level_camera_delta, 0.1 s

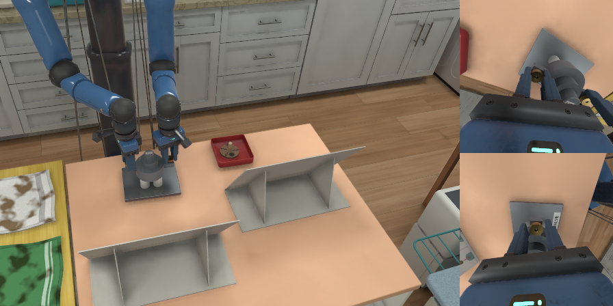R -258 1065 1033, 0 100 0, -46 0 89, 35. L -125 1065 1066, 0 100 0, -84 0 -55, 23. Base. Camera 2040, 5 69 72, 100 -8 0

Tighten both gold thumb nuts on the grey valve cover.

R500500500500493500465 L500500500500501500477 B500500500
